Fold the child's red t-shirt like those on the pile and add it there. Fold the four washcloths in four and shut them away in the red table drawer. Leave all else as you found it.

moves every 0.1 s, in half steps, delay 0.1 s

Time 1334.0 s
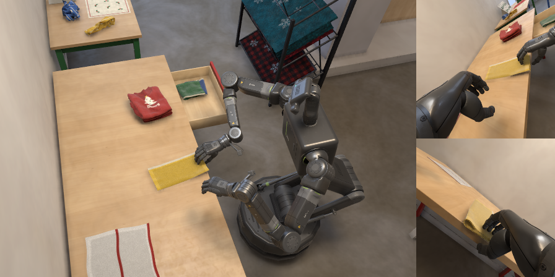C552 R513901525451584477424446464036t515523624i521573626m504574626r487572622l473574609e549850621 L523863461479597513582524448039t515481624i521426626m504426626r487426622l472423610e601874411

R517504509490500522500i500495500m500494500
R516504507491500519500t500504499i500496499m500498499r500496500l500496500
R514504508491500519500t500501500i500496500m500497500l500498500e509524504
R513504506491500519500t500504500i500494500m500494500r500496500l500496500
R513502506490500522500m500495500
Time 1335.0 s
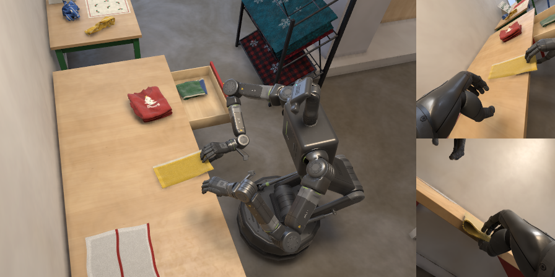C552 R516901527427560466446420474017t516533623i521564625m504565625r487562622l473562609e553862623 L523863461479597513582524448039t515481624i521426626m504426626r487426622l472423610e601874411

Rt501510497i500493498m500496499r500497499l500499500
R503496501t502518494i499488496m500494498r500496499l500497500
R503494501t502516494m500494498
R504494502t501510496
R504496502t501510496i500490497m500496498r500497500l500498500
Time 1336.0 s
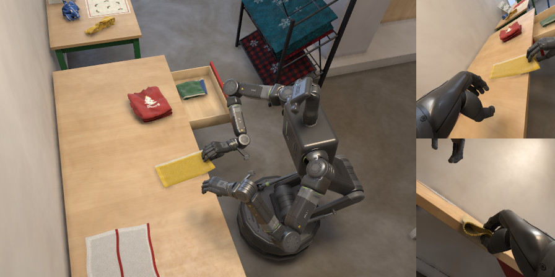C552 R517899527427559465447419475001t516543621i521559625m504559624r487557622l473558609e554863623 L523863461479597513582524448039t515481624i521426626m504426626r487426622l472423610e601874411

Rm500496499
Ri500489496m500496499l500498500
Rt501512495i500488496m500495499r500498500
Rt501513495
Rl500499500
Rm500495498
Ri499487496r501498499l500499500
R505498501
R510494506499500503500t501514494i499487495m500494498e499494503
R517488509t501515494r500498500l500499500
R525482511
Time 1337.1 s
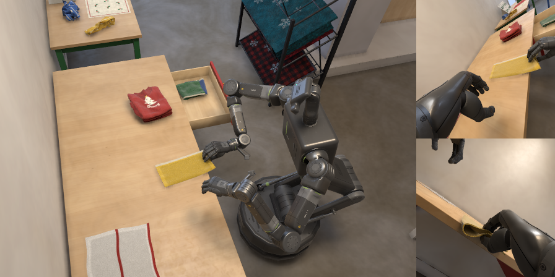C552 R518899528426558465448418475000t516543622i521558626m504557625r488553621l473555609e554862624 L523863461479597513582524448039t515481624i521426626m504426626r487426622l472423610e601874411

R531480514
R532480516i499487495
R533482518501500497500
R536482518503500494500e507488519
R535482517506500490500e505484516
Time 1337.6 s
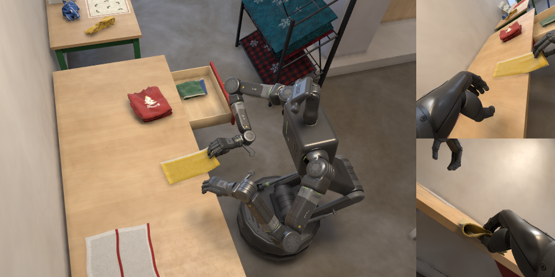C552 R525895531426558465447419475000t516543622i521558626m503557625r488552622l473554609e556862627 L523863461479597513582524448039t515481624i521426626m504426626r487426622l472423610e601874411

R528480512505500488500e500480512
R514478508507500484500l500499500
R500472500509500481500
R488464495512500477500
R481460491511500475500
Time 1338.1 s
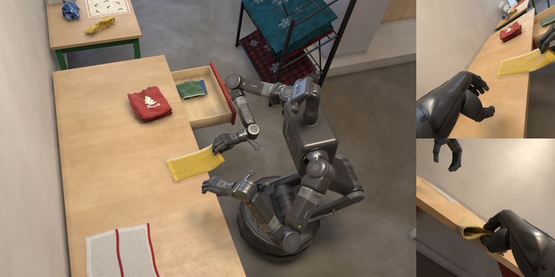C552 R530890533435570470437429470000t516543622i521558626m503557625r488552622l473553609e555854630 L523863461479597513582524448039t515481624i521426626m504426626r487426622l472423610e601874411

R478460490513500474500
R476462486513500474500
R474466487513500474500r500499500e483438487
R474474487513500474500e484440484
R471476487513500474500
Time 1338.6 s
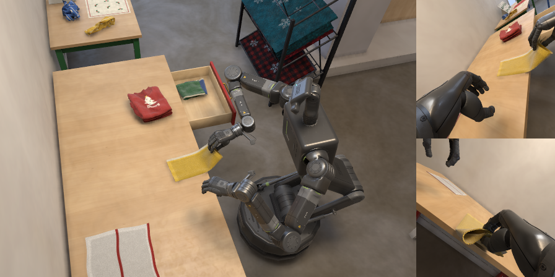C552 R525883531450584477424445464000t516543622i521558626m504557625r488552622l473553609e552843628 L523863461479597513582524448039t515481624i521426626m504426626r487426622l472423610e601874411

R469480486513500474500
R465480483513500474500m501495498
R465482483513500474500
R465484483511500475500
R465488483510500473500
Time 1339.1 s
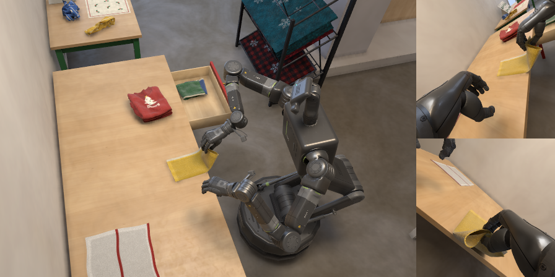C552 R516878527472595488414470459000t516542622i521558626m504557625r488551622l473553609e548830622 L523863461479597513582524448039t515481624i521426626m504426626r487426622l472423610e601874411

R464490482511500475500e486466464
R464492482511500475500
R465496483512500477500
R465500483510500478500
R463500484509500481500
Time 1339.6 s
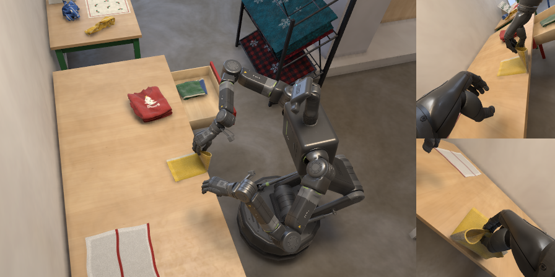C552 R509877523491600496410490457000t516542623i521558626m504556625r488551622l473553609e545824615 L523863461479597513582524448039t515481624i521426626m504426626r487426622l472423610e601874411

R463502484509500481500m500495498
R465502483509500481500
R465504483509500481500
R467504482508500482500
R468506484509500483500
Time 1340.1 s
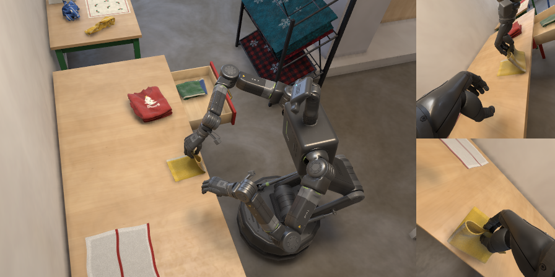C552 R500878519509600504410510457000t516542623i521558625m504556625r488551622l473553609e541823604 L523863461479597513582524448039t515481624i521426626m504426626r487426622l472423610e601874411

R468508484509500483500
R469512486507500484500t501516493
R470516488505500485500
R471520489506500487500
R473518490507500489500 L501498502
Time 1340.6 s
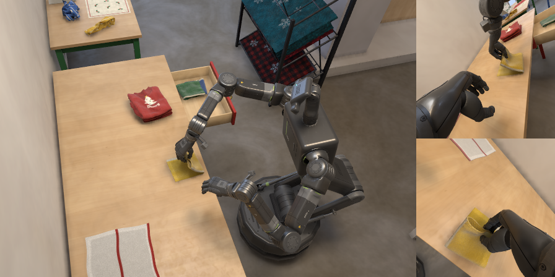C552 R492881515524597511413526458000t516542623i521557625m504556625r488551622l473553609e539826591 L523863461479597513582524448039t515481624i521426626m504426626r487426622l472423610e601874411

R481516491506500490500
R490508494503502494500
R495502499
hold
hold
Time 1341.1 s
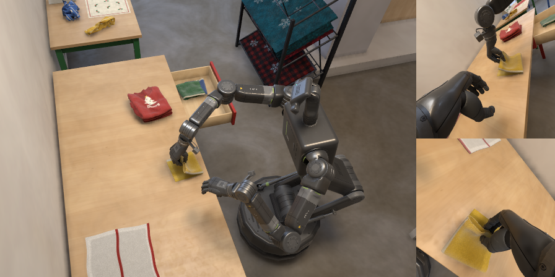C552 R488884513531594514415534460000t516542623i521557625m504556625r488551622l473553609e538829582 L523863461479597513582524448039t515481624i521426626m504426626r487426622l472423610e601874411

hold
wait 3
R496506500501500497500
R489514497502500496500
R487520494503498494500
R487520494503498494500
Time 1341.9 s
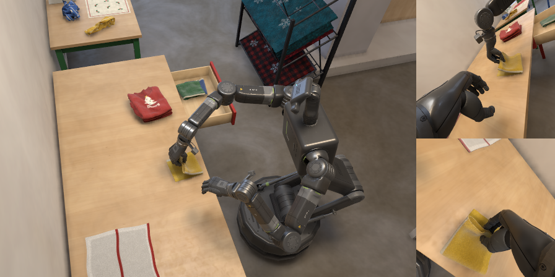C552 R487886513532594515415535460000t516542623i521557625m504556625r488551622l473553609e538830580 L523863461479597513582524448039t515481624i521426626m504426626r487426622l472423610e601874411

R485520495501500495500
R486520496502500496500
R486520496502500496500
R488518495502500496500
R492510498
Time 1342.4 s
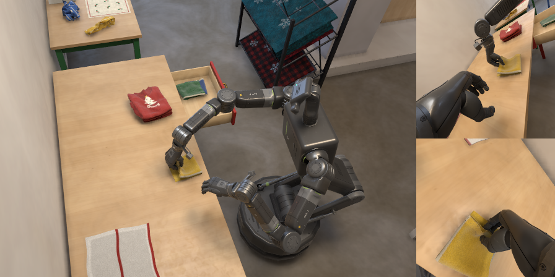C552 R483892511537591518418541461000t516542623i521557625m504556625r488551622l473553609e539834569 L523863461479597513582524448039t515481624i521426626m504426626r487426622l472423610e601874411

hold
R501498502500500500500
hold
hold
hold
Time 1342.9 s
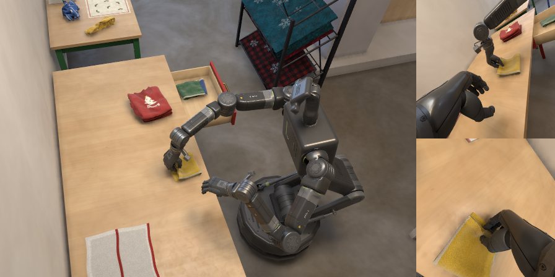C552 R482893511538591518418542461000t516542623i521557625m504556625r488551622l473553609e539835568 L523863461479597513582524448039t515481624i521426626m504426626r487426622l472423610e601874411

hold
hold
R503498505
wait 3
R501496502
R500496500t501511496i500491497m500498499r500502500l499502501
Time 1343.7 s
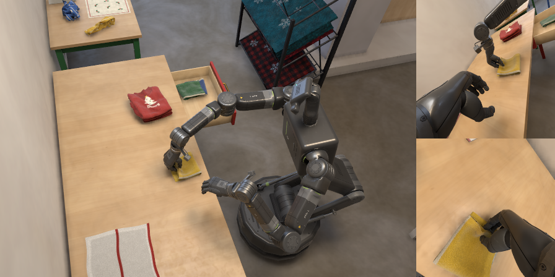C552 R482893511538591518418542461000t516542623i521557625m504556625r488551622l473553609e539835568 L523863461479597513582524448039t515481624i521426626m504426626r487426622l472423610e601874411

R497496499498500501500t499500500i500498499m500502500r500507500l499506501
R497496499499500503500t499493501i500502500m500503500r500508500l500506500
R496496500498500504500t499488501i500506500m500507500r500511500l500506499
R497494499t499491501i500503500m500503500r500504500l500505500
R496494500t500491501i500506500m500506500r500507500l500508500
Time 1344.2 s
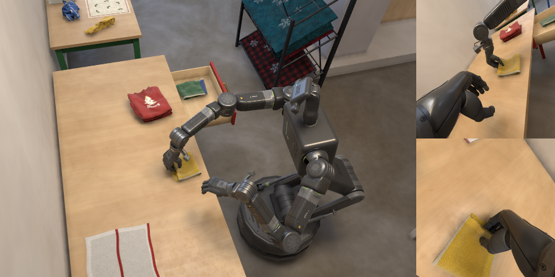C552 R481893510537591518418541461008t515536624i521559625m504559625r488559622l473559609e539835567 L523863461479597513582524448039t515481624i521426626m504426626r487426622l472423610e601874411

R497494499499500503500t500497500i500502500m500502500r500503500l500505500
R496494498t500494500i500507500m500507500r500507500l500509500
R497494499498500504500t500499500i500502500m500502500r500502500l500503500
R496494500t500494500i500507500m500507500r500506500l500507500
R496494500499500503500t500498500i500502500m500502500r500502500l500502500
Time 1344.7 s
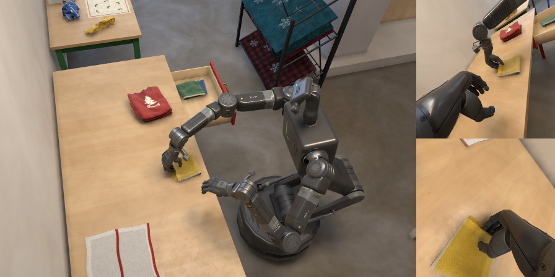C552 R479892509535592517417539460025t515527624i521567625m504567625r488568622l473570609e539835566 L523863461479597513582524448039t515481624i521426626m504426626r487426622l472423610e601874411

R496492498498500504500t500493500i500507500m500507500r500507500l500507500
R496492498497500506500t500498500i500502500m500502500r500502500l500502500
R493490500497500506500t500493500i500507500m500507500r500507500l500506500
R493490500497500506500t500498500i500502500m500502500r500502500l500501500e500490500
R495490499497500506500t500493500i500506500m500506500r500506500l500506500
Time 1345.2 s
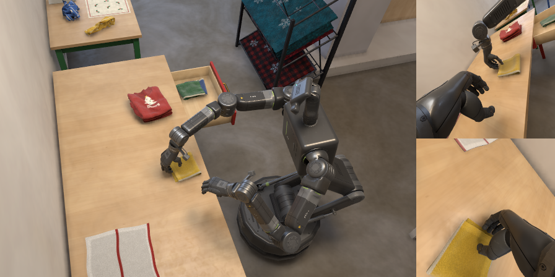C552 R477891509532594515415535460037t515521624i521573625m504573625r487574622l473576609e539834567 L523863461479597513582524448039t515481624i521426626m504426626r487426622l472423610e601874411

R498486501497500506500t500498500i500502500m500502500r500502500l500502500
R502476503495500512500t500495500i500504500m500504500r500504500l500505500
R506466506493500516500t500498500i500502500m500502500r500502500l500502500
R511456507491500519500t500496500i500503500m500503500r500503500l500503500
R514450508489500518500
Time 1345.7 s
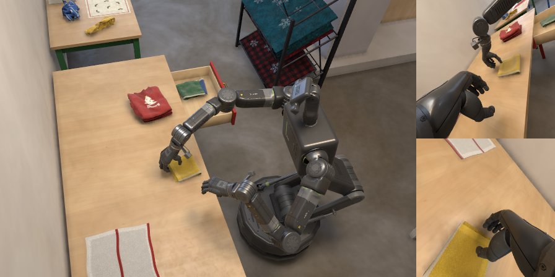C552 R476886508522597511413525458050t515515624i521579625m504579625r487580622l473582609e538829576 L523863461479597513582525448039t515481624i521426626m504426626r487426622l472423610e601874411

R516456507491500517500i500502500m500502500r500502500l500502500
R517466509491500517500t500498500i500502500m500502500r500502500l500502500
R520480511491500519500t500498500i500503500m500502500r500503500l500502500
R525490515488500523500t500498500m500502500l500502500
R533498518488500523500t500497500i500503500m500503500r500503500l500502500e507490563
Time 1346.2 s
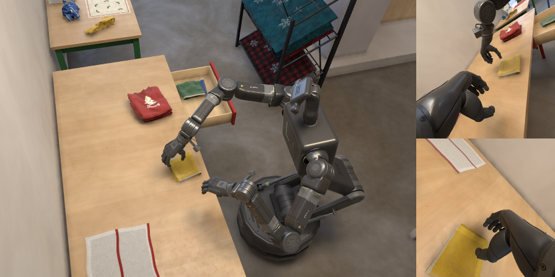C552 R480878510506600503410506457056t514511624i521583625m504583625r487583622l473585609e539825590 L523863461479597513582525448039t515481624i521426626m504426626r487426622l472423610e601874411

R540500521488500523500l500502500
R545498522488500523500t501497500i500502500m500503500r500503500l500502500
R552498525488500523500i500502500l500502500
R559500530488500523500t500497500i500503500m500503500r500503500l500502500
R565502532488500523500
